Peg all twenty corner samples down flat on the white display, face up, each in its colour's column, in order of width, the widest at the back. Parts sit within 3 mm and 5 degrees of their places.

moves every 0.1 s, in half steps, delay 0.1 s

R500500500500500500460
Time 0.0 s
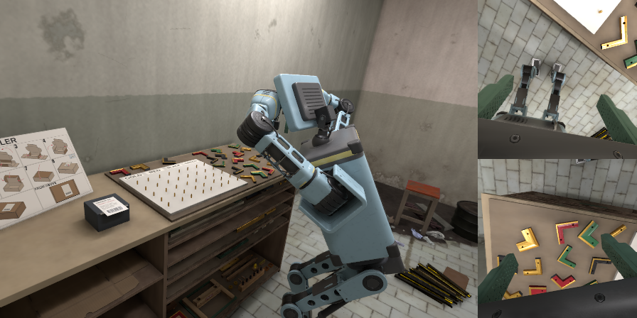C520 R578588633500600500468500405110e653552644 L541590556500600500533500594110e518555484

R500500500500500500460 L495504487
R500500500500500500460 L488508468502500499500
R499500498500500500460 L479512444506500498500
R499500498500500500470 L472516423506500498500
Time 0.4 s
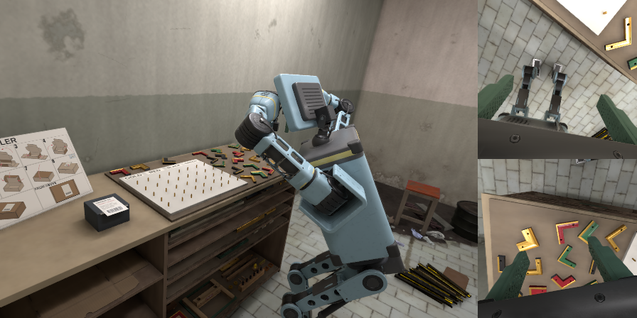C520 R578588633500600500468500405078e653552644 L540591553500600501533499594110e517556481

L468520412506500498500e475526401
L468522405506500498500e480530392
L468522405506500498500e486536390
L466520406506500498500e495538391
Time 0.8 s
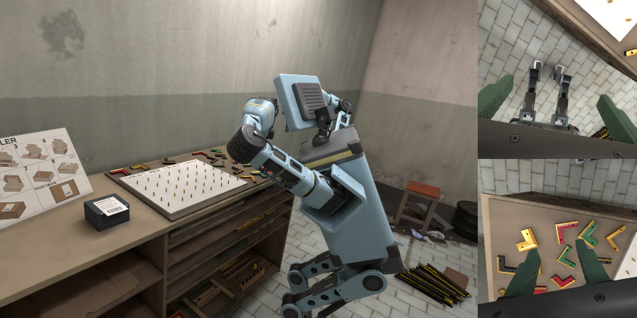C520 R578588633500600500468500405048e653552644 L532596532501600507533493594110e511562460

R500500500 L466520408506500498500e503542390
L466520406506500498500e512546391
L466520406505500496500e519548395
L466520406505500496500e528548401
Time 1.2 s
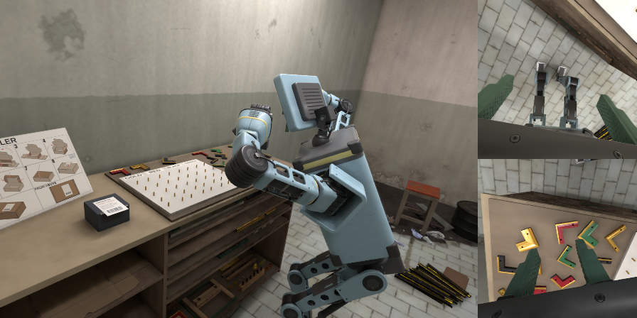C520 R578588633500600500468500405048e653552644 L526600514502599511533489594110e511571436

L468522407506500498500e538546401
L468522407506500498500e547544406
L466520406506500498500
L466522406506500498500
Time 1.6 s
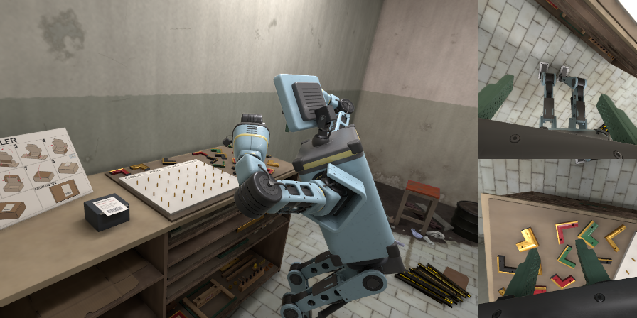C520 R578588633500600500468500405048e653552644 L517605491505598517533483593110e519582414

L466522406506500498500
L466520406506500498500
L466520408506500498500
L469520414506500498500
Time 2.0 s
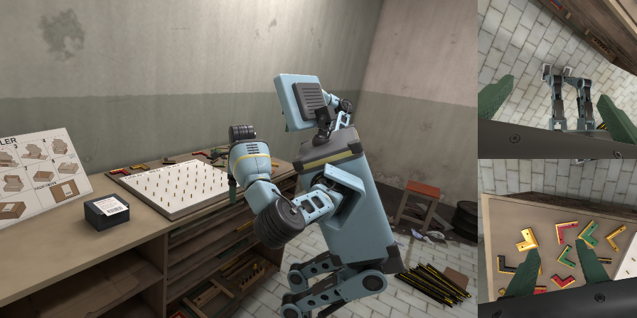C520 R578588633500600500468500405048e653552644 L510610471507597522532477592110e532591398

L474516429
L482510449503500501500
L490506472
L496502489500498500500
